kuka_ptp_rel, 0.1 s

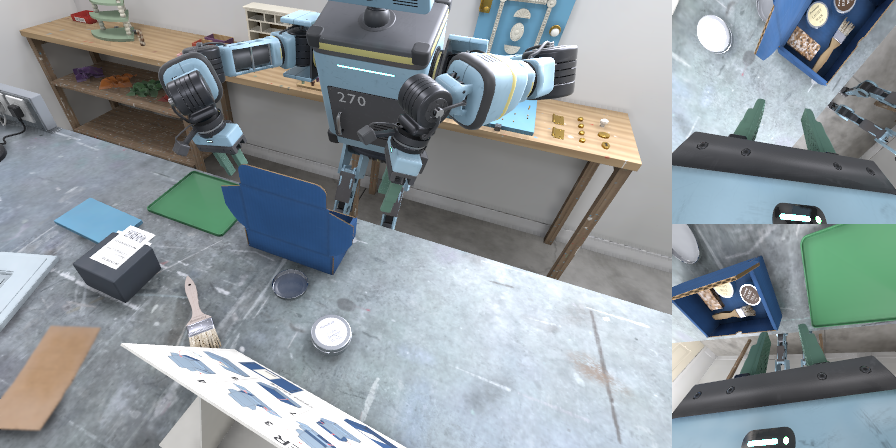R joints 114 29 -81 69 106 -100 45, 564 -165 165, -19 23 -95, -5 -97 -23, 40. L joints 140 38 -112 86 115 -76 -25, 568 204 213, 13 -18 -98, -92 -38 -5, 52. Torso joints 449. Base. Camera 1161 338 698, -67 -28 -69, -40 92 2

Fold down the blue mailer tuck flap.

R: PTP_REL {A1 -1.07, A2 -1.24, A3 1.80, A4 -6.97, A5 4.58, A6 -2.32, A7 1.47}
L: PTP_REL {A1 -0.79, A2 -1.37, A3 0.76, A4 -2.74, A5 0.78, A6 -1.27, A7 -3.08}
L: GRIP(48.0)
